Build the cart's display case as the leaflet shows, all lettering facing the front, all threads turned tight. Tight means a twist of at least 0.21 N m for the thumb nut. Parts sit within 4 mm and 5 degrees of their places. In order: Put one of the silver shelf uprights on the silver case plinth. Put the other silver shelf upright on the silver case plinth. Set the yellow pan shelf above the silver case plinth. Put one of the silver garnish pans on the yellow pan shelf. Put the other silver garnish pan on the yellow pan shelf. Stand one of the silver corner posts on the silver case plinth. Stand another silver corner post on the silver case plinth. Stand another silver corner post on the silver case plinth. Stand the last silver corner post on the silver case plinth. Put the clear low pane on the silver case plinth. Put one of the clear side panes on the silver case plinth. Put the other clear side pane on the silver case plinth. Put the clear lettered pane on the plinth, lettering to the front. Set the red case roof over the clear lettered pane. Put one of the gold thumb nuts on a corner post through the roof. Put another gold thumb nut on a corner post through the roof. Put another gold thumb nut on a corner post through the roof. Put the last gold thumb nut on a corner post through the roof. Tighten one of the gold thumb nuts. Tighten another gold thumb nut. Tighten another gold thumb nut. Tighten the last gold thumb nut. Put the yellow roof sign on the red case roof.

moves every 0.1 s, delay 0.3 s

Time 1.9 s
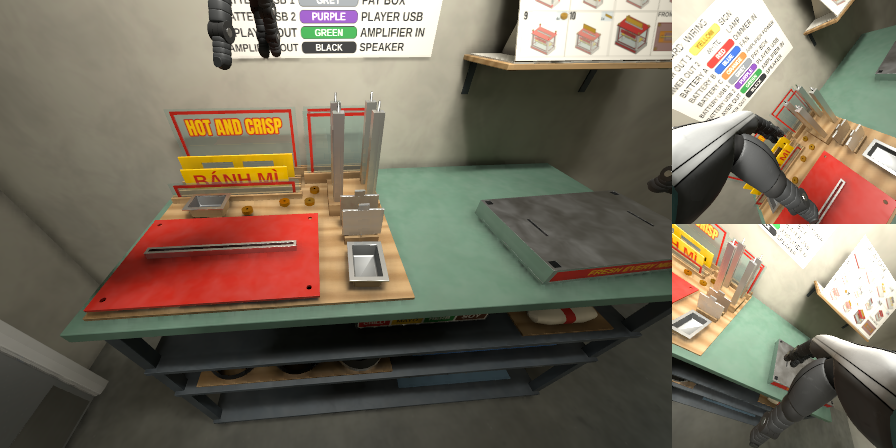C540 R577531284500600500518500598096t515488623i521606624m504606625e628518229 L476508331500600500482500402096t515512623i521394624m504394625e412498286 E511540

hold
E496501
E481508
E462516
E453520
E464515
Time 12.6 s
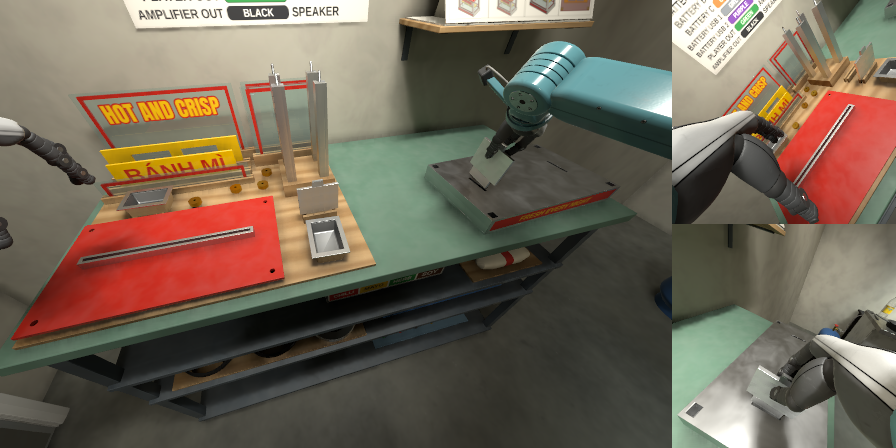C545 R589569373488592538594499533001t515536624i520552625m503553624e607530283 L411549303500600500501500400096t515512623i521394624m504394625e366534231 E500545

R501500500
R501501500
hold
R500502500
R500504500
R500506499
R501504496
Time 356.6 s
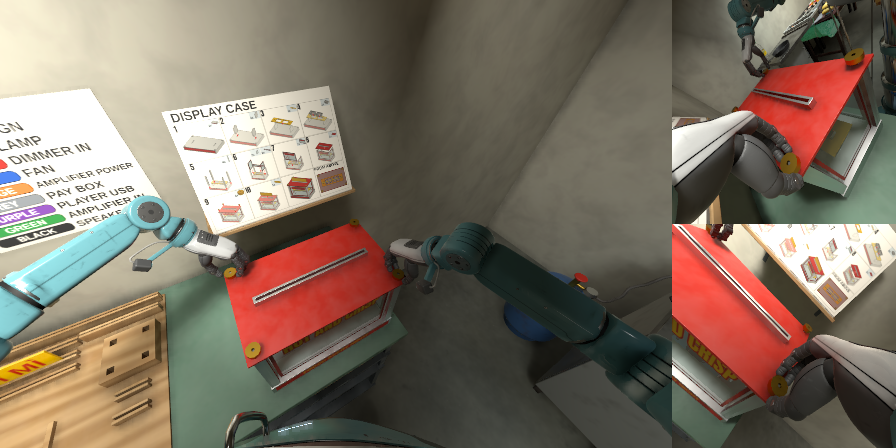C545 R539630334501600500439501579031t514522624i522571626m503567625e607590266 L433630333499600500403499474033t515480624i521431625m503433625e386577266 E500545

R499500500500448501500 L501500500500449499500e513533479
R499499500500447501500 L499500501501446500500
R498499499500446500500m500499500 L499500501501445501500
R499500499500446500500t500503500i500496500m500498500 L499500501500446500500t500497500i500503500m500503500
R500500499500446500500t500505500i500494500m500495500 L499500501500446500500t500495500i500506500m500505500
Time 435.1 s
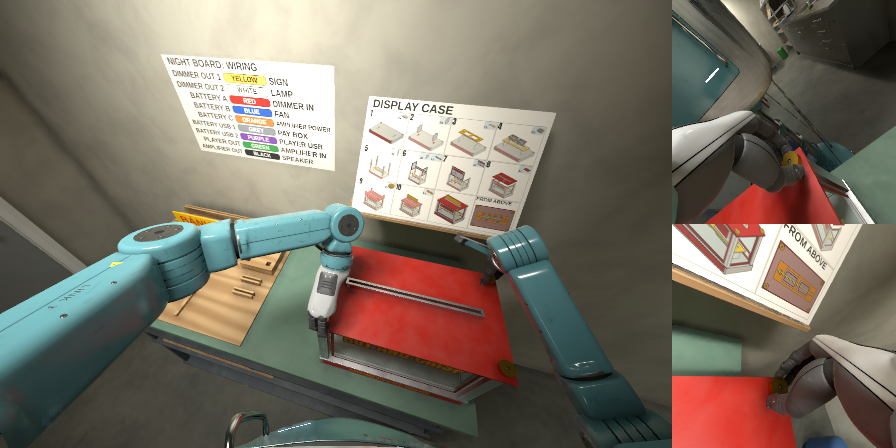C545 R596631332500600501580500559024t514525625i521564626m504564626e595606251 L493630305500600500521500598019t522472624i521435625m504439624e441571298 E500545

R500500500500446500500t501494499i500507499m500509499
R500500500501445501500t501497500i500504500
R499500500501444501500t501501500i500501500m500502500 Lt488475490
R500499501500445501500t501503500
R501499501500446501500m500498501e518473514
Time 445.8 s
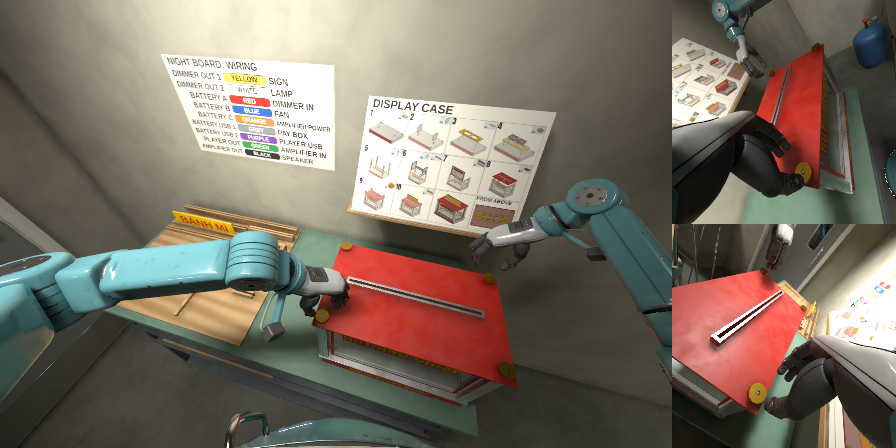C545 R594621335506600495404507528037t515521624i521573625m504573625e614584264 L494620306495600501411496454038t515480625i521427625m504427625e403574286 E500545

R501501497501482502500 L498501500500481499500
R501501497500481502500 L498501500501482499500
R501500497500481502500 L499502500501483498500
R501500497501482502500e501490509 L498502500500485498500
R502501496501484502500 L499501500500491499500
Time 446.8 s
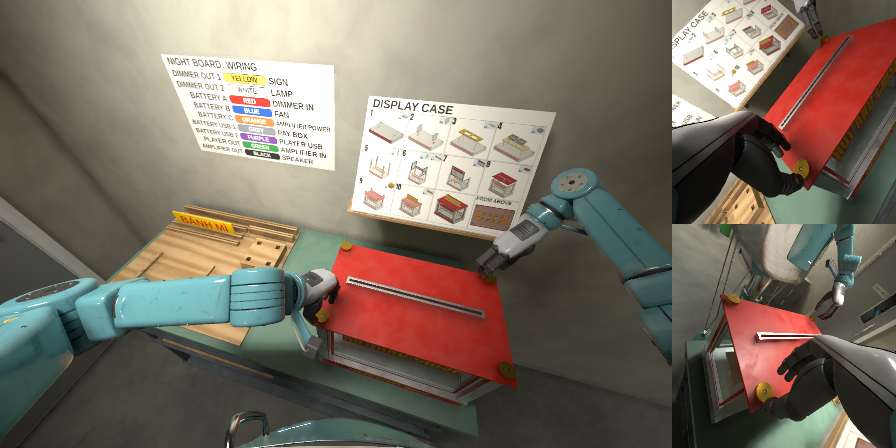C545 R595622332500600500406500465037t515521624i521573625m504573625e612577275 L493621306500600500447500415038t515480625i521427625m504427625e406583282 E500545

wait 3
L500500499
L501500499
L501500499
hold
hold
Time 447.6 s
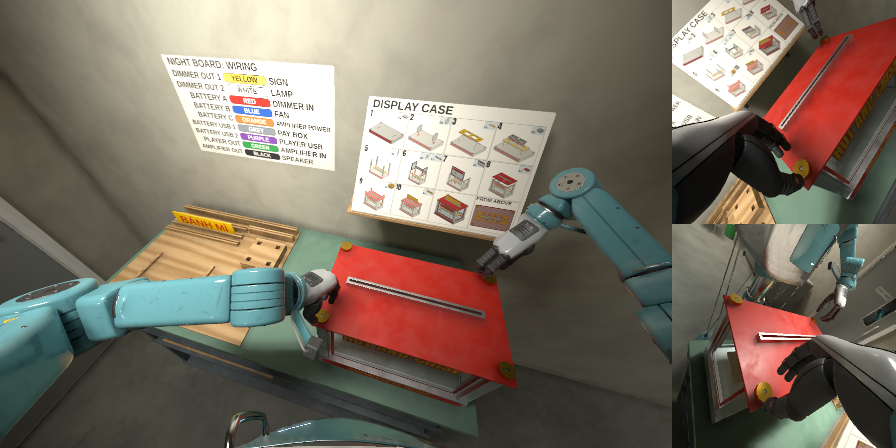C545 R595622332500600500407500464037t515521624i521573625m504573625e612576275 L493622306500600500446500416038t515480625i521427625m504427625e406583282 E500545

Le502505497
Le505518488
L501500499e509529480
Le512532476
Le515530474
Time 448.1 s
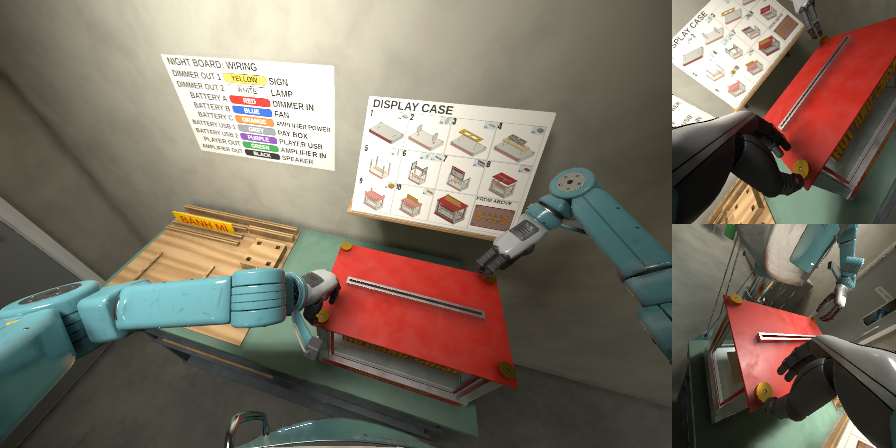C545 R595622332500600500407500464037t515521624i521573625m504573625e612576275 L493621306500600500446500416038t515480625i521427625m504427625e407584281 E500545

Le517529473
Le520527473
Le523526472
Le525524471
L500500500e521517477
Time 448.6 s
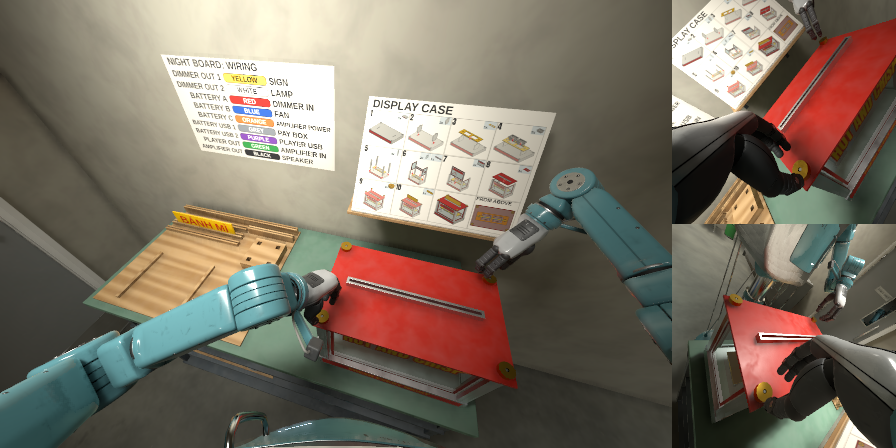C545 R595622332500600500407500464037t515521624i521573625m504573625e612576275 L493622305500600500446500416038t515480625i521427625m504427625e414600269 E500545

Le512508489
hold
hold
hold
R500509499 L500509500
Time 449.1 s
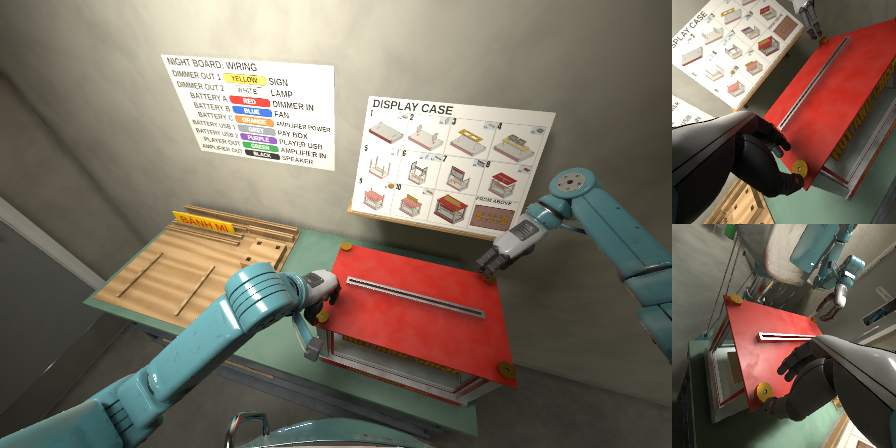C545 R595622332500600500407500464037t515521624i521573625m504573625e612576275 L493622305500600500446500416038t515480625i521427625m504427625e424610257 E500545

R501518499 L500518500
R500521499 L501521499
R500519499 L501518499
R500512499 L500511500
L500504500
hold
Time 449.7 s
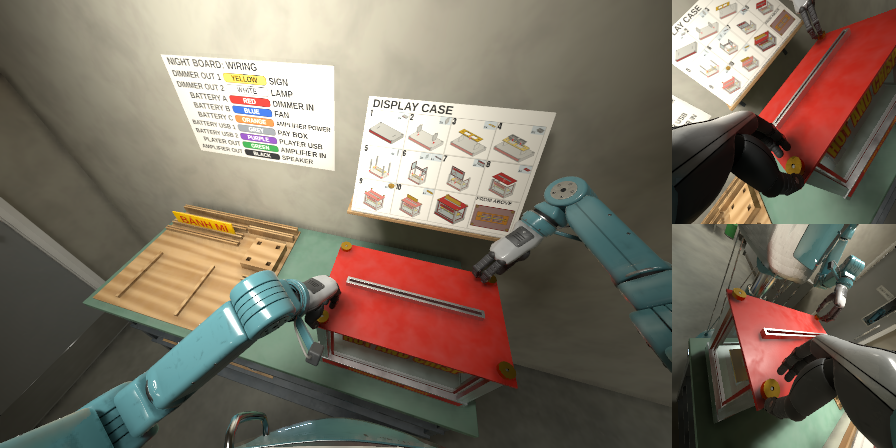C545 R595628331500600500407500464037t515521624i521573625m504573625e611578275 L493627305500600500446500416038t515480625i521427625m504427625e423611254 E500545

Rt500504500i500498500m500498500 Lt500495500i500502500m500503500
Rt500506500i500496500m500495500 Lt500493500i500505500m500505500
Rt500506500i500496500
Rt500501500i500496500m500495500 Lt500495500i500505500m500505500
R500500500i500496500m500495500 Lt500500499i500505500m500505500
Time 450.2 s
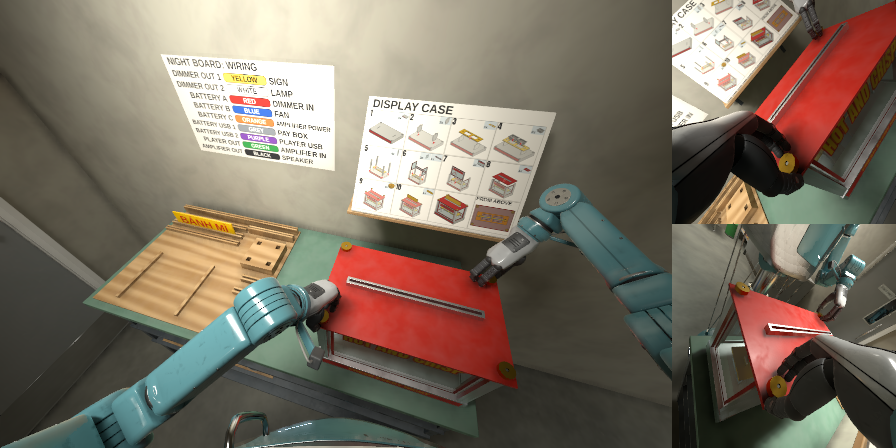C545 R595631331500600500407500464035t515522624i521572625m504572625e610579275 L493630305500600500446500416035t515478625i521427625m504428625e422611253 E500545

Ri500496500m500495500 Lt500501500i500505500m500505500
Ri500495500m500495500 Li500505500m501500500
Ri500495500m500495500 Li500505500m500499500
Ri500501500m500495500 Lt500497499i500502499m500502499
Ri500501500m500495500 Lt501491498i500504498m500505499
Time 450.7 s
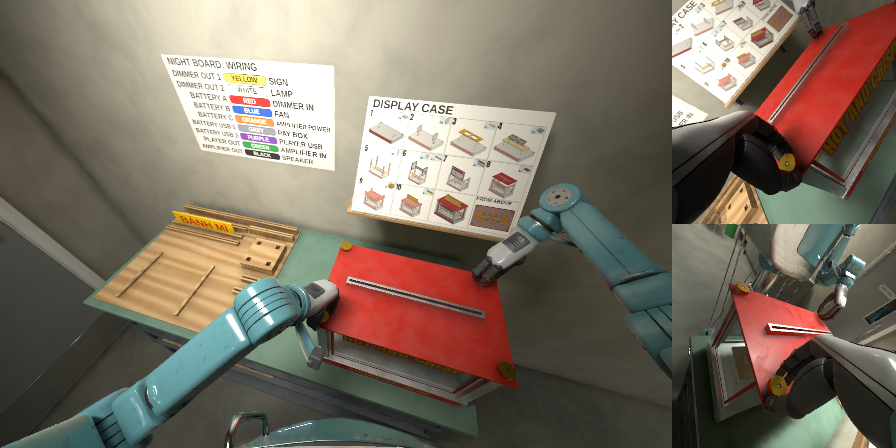C545 R595631331500600500407500464026t515524625i521566625m504564625e610579275 L494630305500600500446500416025t515475624i521435625m504434626e422611252 E500545

Rt501505499i500496499m500500499 Lt501488497i500506497m500506498
Rt501511498i500492499m500499499 Lt501491498i500506498
hold
Rt501511498i500493498m501497499 Lm500504499
Lt500491498
Ri499492498
hold
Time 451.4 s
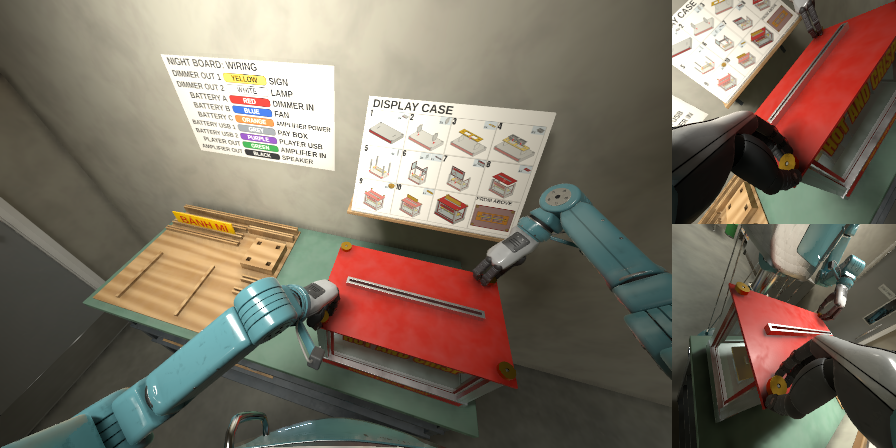C545 R595631331500600500407500464022t515525624i522565626m504561625e610579275 L493630305500600500446500416023t515473624i522436625m504435625e422611252 E500545

Rt500508498i499494498 Lt500493499i499504499m500503499
R501500499500501500500t500503499i500498499m500499499 L499500501t500498500i500501500m500501500
Rt500499500i501501500m500501500 L498500501t500501500i500499500m500499500
R501500499500499500500t500499500i501501500m500502500 L498500501t500501500i500499500
R501500499500498500500t500498500i500502500m500502500 L499500501500498500500t500502500i500498500m500498500
Rt501497500i500502500m500502500 L500500501500499500500t500502500i500498500m500497500
R500500500500501500500t501495500i500506500m500507500 L500500500t500504500i500497500m500496500
Rt500497500i500505500m500510500
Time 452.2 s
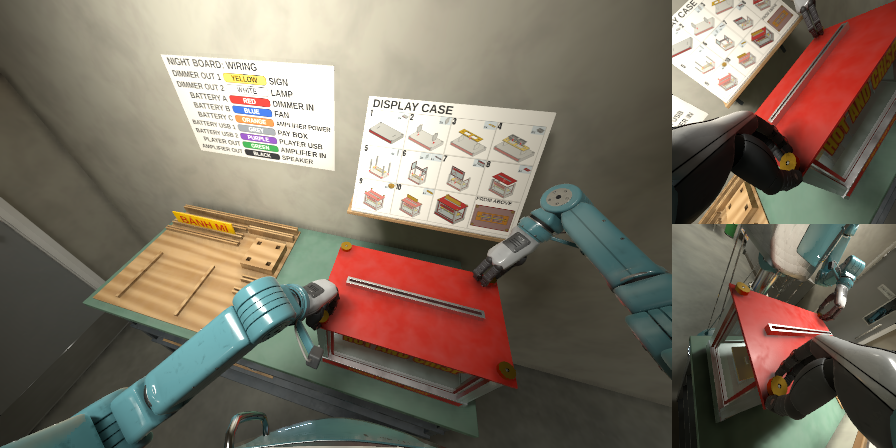C545 R596631331500600500407500464026t515524624i522566626m504563625e610579274 L493630306500600500447500415026t516475624i522434625m504434626e422611253 E500545

Rt500499500m500507500 Lt500502500i500497500m500497500
Rt500501500 Li500497500
Rt500507500i499494500m500495500 Lt500494500i499504500m500506500
Li499504500m500506500
Ri500493500m500495500
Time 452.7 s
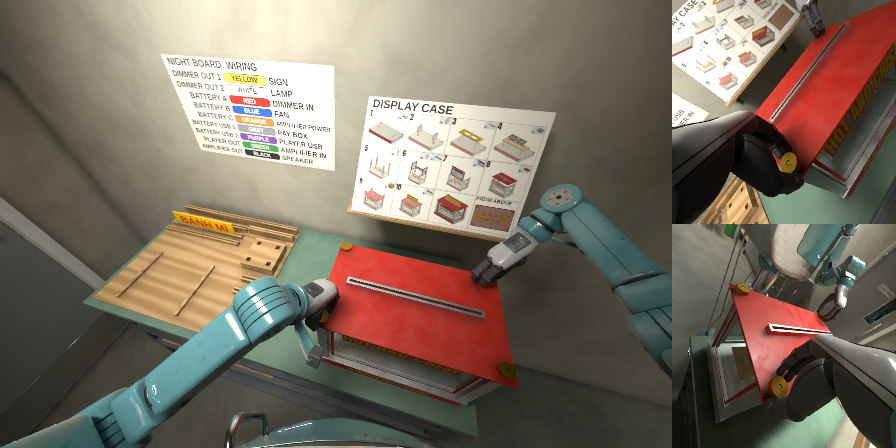C545 R596631331500600500406500465037t515520624i522572626m504572625e610579274 L493630306500600500447500415034t515478624i522431625m504429626e422611253 E500545

Rt500500499i500493500m500495500 Lt499500500i500504500m500506499
Ri500498500m500495500 Li500502500m500506500
Ri500499499m500495500 Lt500499500i501500500m500501500
Rm500495500 Lt501488497i500506498m501502498
Rt500499501m500497500 Lt502477493i499512496m501505497
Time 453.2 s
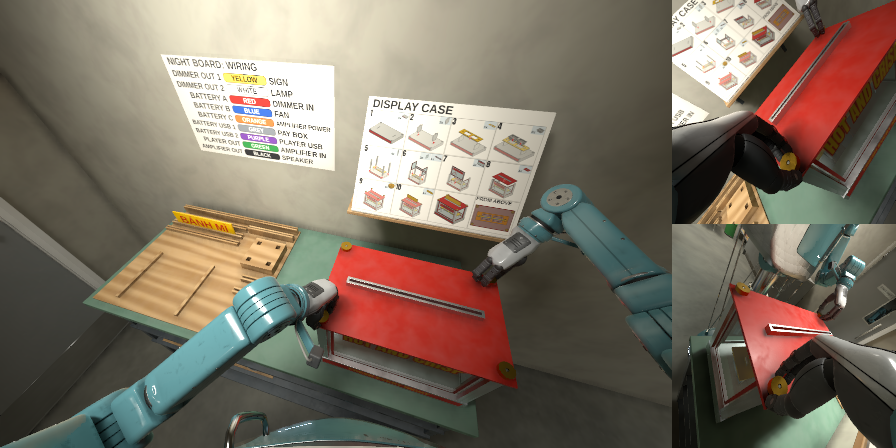C545 R596631331500600500406500465026t515524624i521565626m504566625e610579274 L493630306500600500447500415025t515475625i521434625m504436626e422611253 E500545

Rt501509499i500490498m500497499 Lm501506497
Rt502518496i499485496m500495497 Li499512496m500507497
R501500500500509500500 L500500501500508500500t501481494
R501500500500525500500t501519495i499486496m500494497 L500500501500521500500
R501500500500536500500t502520494i499485495 L500500501500530500500
R501500500500540500500t505522493i499484494m500492496e520505462 L500500501500533500500t499478493i500514496m501507498
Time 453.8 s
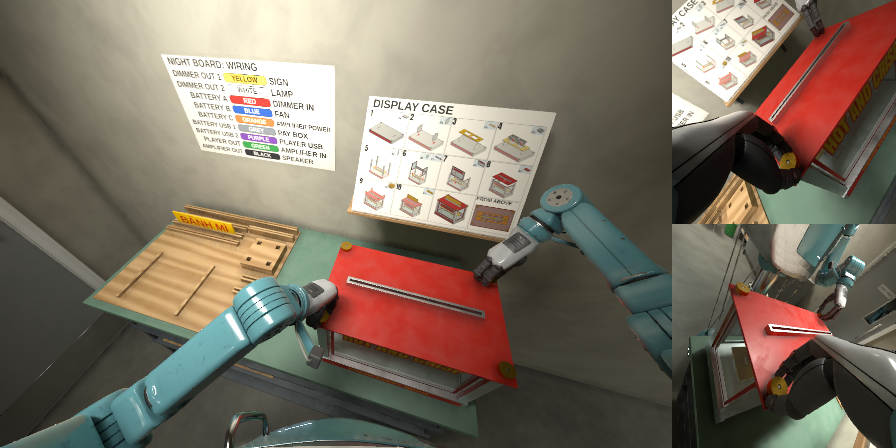C545 R595631331500600500407500464022t515525624i522563625m504562626e610579274 L493630306500600500447500415022t516472624i521435625m504436625e422611253 E500545

R501500501500541500500t508525492i499483493m500491496 L501499501500534500500t497475492i500516495
R500500500500542500500t511526492i498482493m501490496 L501500500500534500500t494473491i500518494m501507498
R500499500501533501500 L500500502500526500500t493474490m501508497
R500499500501517501500t515526491 L500499502500513500500t490475490
hold
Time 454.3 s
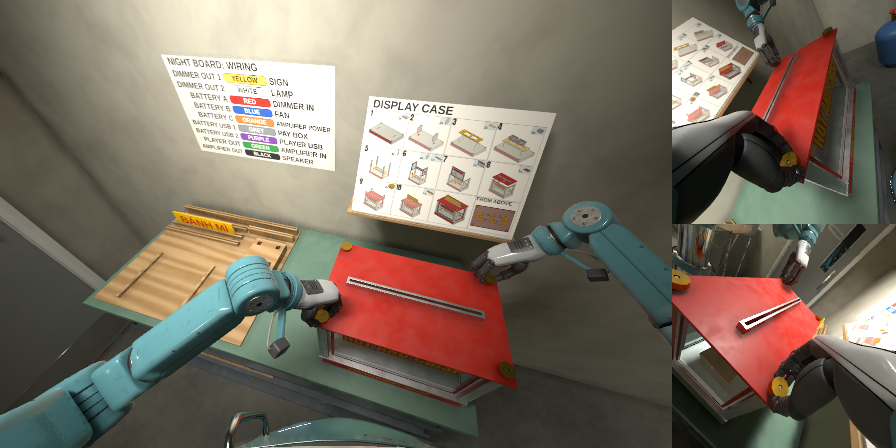C545 R595631331500600500403501523020t508527623i522562625m504562625e619582259 L493631306500600500412500452019t522471624i521436625m504438625e413604261 E500545

Lt487476491
Lt486475490
R502500502t506514497i499492497m500494498 Lt494488496i499509497m501504498
R502500503500502500500t499500500i500499500m500499500 Lt501500500i500501500m500501500
R502500503500501499500t499499500i500501500m500501500 Lt502500500i500499500m500499500
R502500503500499499500t500499500i500501500m500502500 L501499501t501501500i500499500m500498500
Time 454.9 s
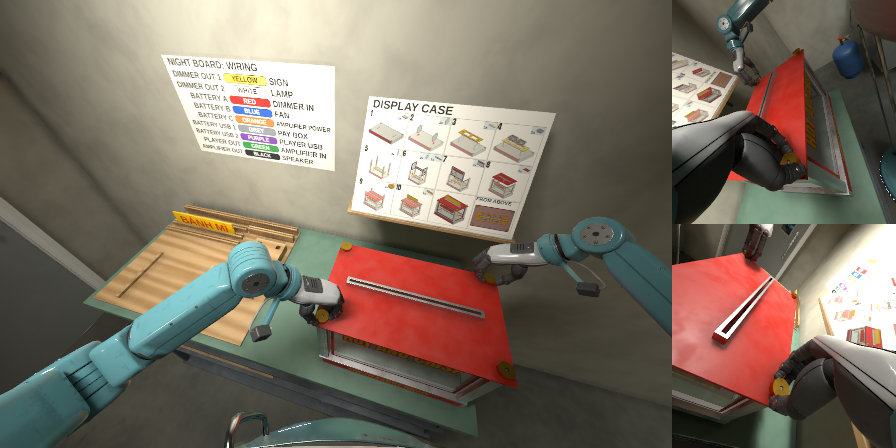C545 R595631331500600500414500551021t511526624i521561625m505563625e622582251 L493630306500600500404500473019t524471624i521436625m504438625e411601265 E500545

R502500502500487500500t500499500i500502500m500502500 L501499500t500501500i500498500m500497500
R501501501500466500500t500498500i499502500m500503500 L500499500t499501500i500498500m500497500
R500501500500451500500t502495500i499507500m500507500 Lt495505500i500494500m500492500
R499500500500446500500t503497500i499508499 Lt491506500i500496500
R499499500500457500500t504499500 L500500500t491504500
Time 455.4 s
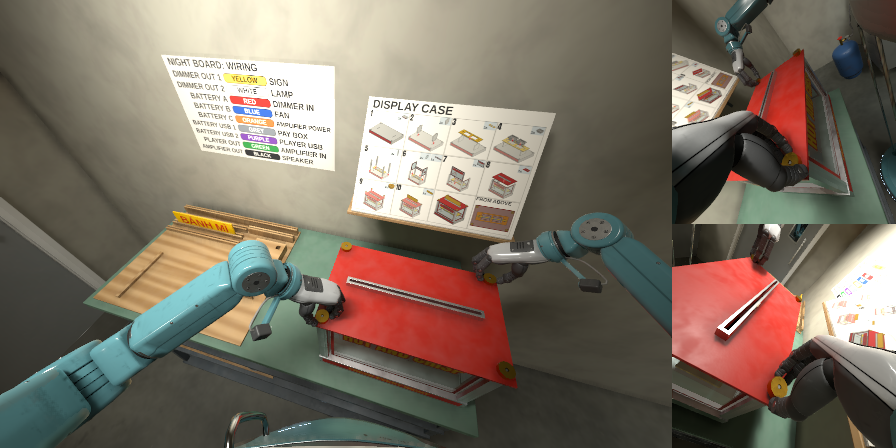C545 R596631331500600500408500539026t510524624i522565626m504565626e621582253 L493630306500600500404500473024t526474624i521433625m503436625e411601266 E500545

R499499499500478500500 Lm501498500
R500500499i500500501 Lt497500500
Ri500499501
Rt501505501i500496501m500494500
Rt501504501i500494500 Li500499500
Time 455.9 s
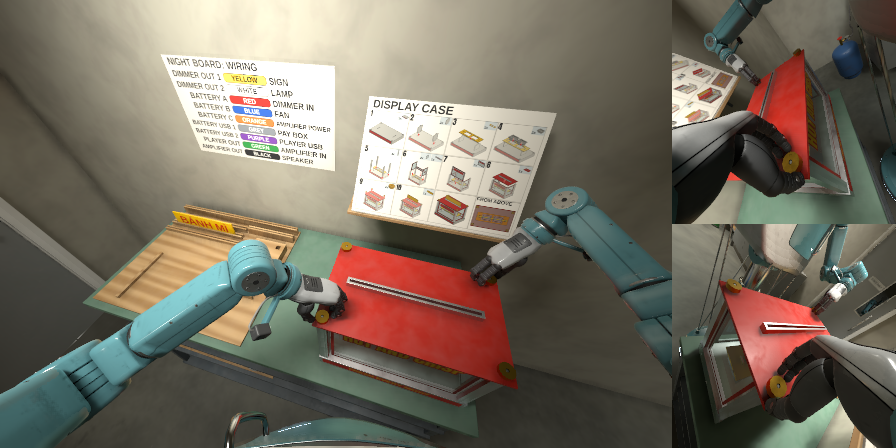C545 R596631331499600500404499472037t514521624i521573625m504572626e612579272 L493630306500600500404500473035t517479624i521429625m504428625e411601265 E500545

Rt501504501i500493500m500494500
Rt501500500i500493500m500494500
Ri500493500m500494500
Ri500498499m500494499
Ri500499499m500494499
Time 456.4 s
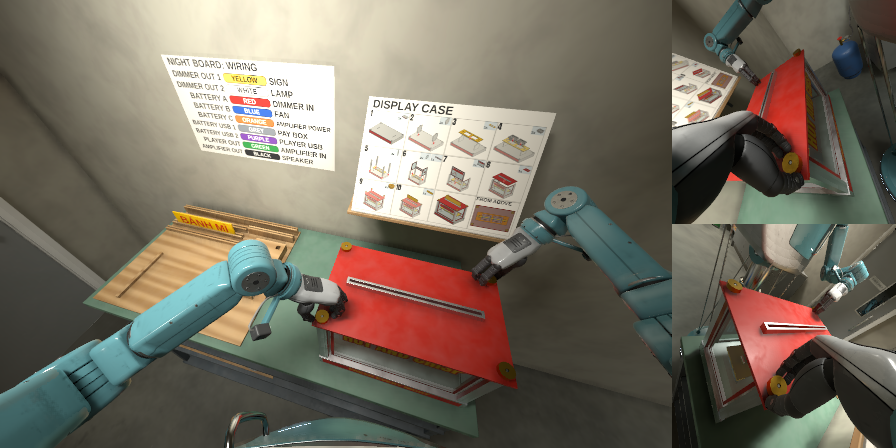C545 R595631331500600500404500472027t515524625i521567626m504566626e612579272 L493630306500600500404500473035t516479624i521428625m504428625e411601266 E500545

Rt501513497i500491497m500497498
Rt502523494i499484495m500495497
Rt502523494m500494497
R501500500500508499500
R500500500500522499500i499485495
R500500500500532500500t502522493i499483495m500493497
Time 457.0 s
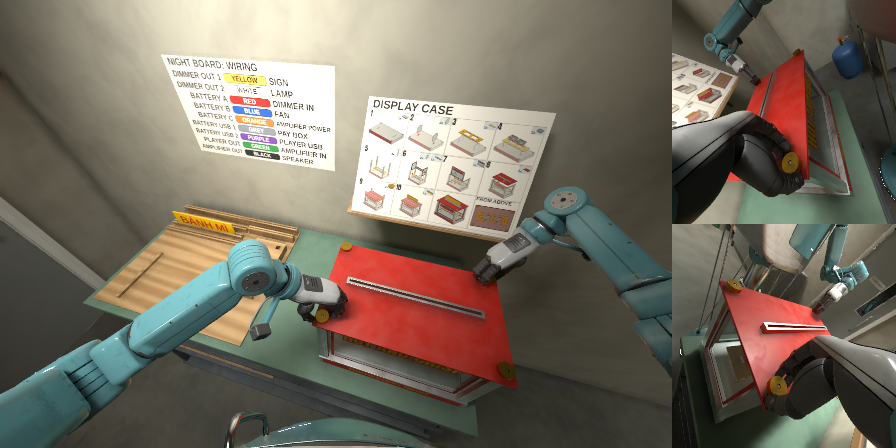C545 R595631331500600500404500472022t515525624i521564625m504561625e612579272 L493630306500600500404500473035t516479624i521428625m504428625e411601266 E500545

R501500500500536501500t505525492i499482494m500492496
R501500500500536501500t508528491i499481493m500490496
R500500500500536500500t510528491i499481493
R500499499500528500500t513527490i498481492
R500499499500515500500
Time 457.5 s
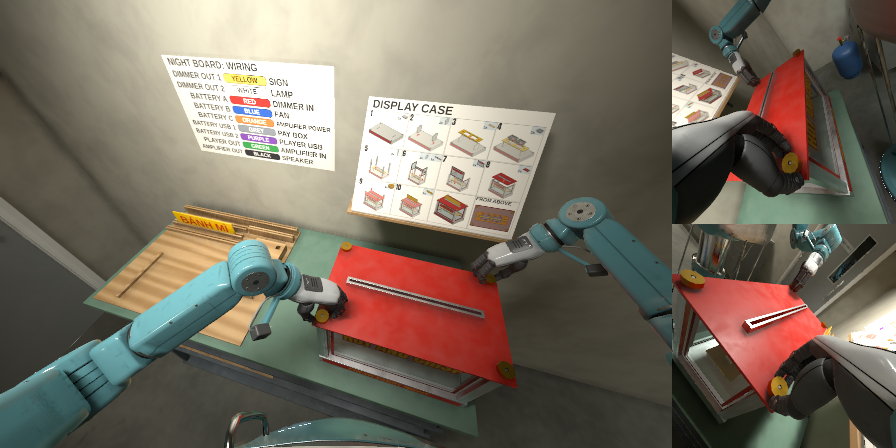C545 R595631331500600500401500512020t509526624i521563626m504561625e617582262 L493630306500600500404500473035t516479624i521428625m504428625e411601266 E500545

Rt518527491m501491496
hold
Rt520528490
Rt511515497i500491497m500496498 Lt499501500i500499500m500498500
Rt499500500i500499500m499500500
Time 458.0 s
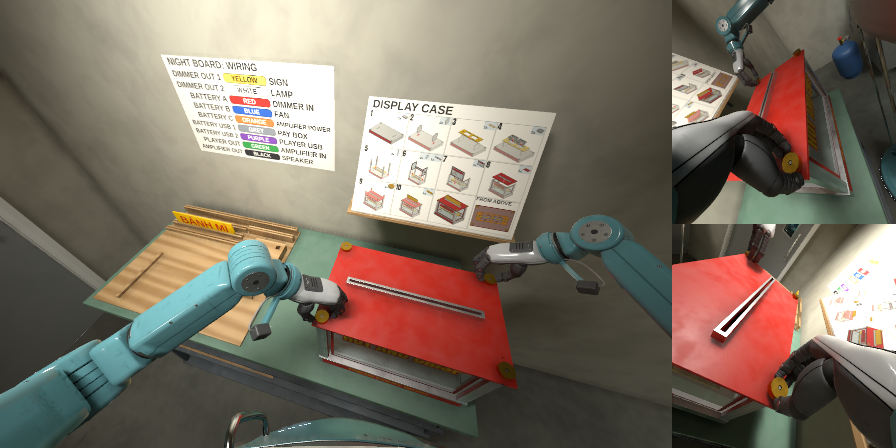C545 R595631331500600500413500549018t505527623i521561625m503560625e621582252 L493630306500600500404500473035t516479624i521428625m504428625e411601265 E500545

Rt499499500i500501500m500501500
Rt500498500i499501500m500501500
Rt501498500i499502500m500502500
Rt501497500i500502500m500502500
Rt505493500i500509499m500511499
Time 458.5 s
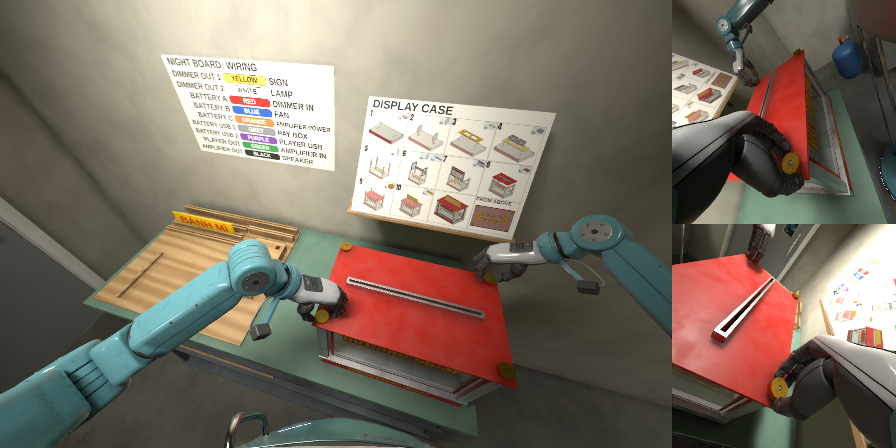C545 R595631331500600500413500549021t503526623i521563626m503561625e621582252 L493630306500600500404500473037t515479624i521427625m504426625e411601266 E500545

Rt508495501i500511499m501511500
Rt508497501i500508500m501508500
Rt506500501i500503500
R500496500500498500500i500499500 L500496500500498500500
R500489500500494500500t502501500i500499500 L500488500500494500500
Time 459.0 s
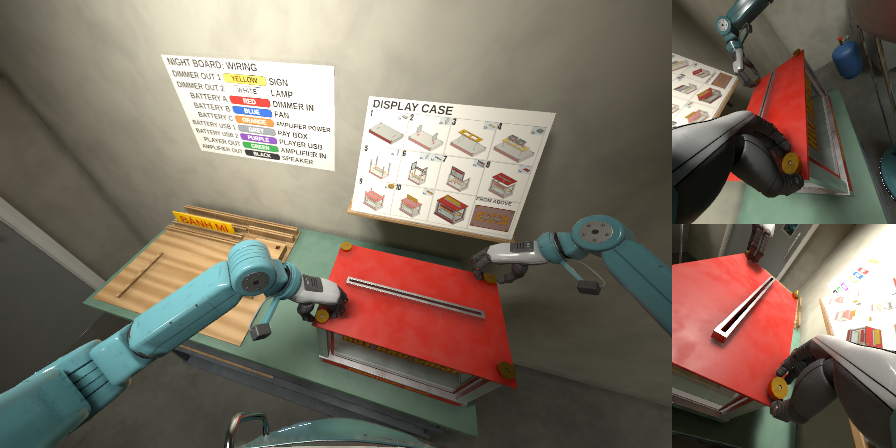C545 R595631331500600500413500549036t508520623i521571625m503571625e622582252 L493630306500600500404500473038t515479624i521427625m504426625e411601266 E500545

R500482499500489500500 L500481500500489500500
R500477499500485500500 L500477501500485500500
R500481500500486500500t501500500 L500481501500486499500
R500490500 L500490501
R500498500 L500498500500498500500
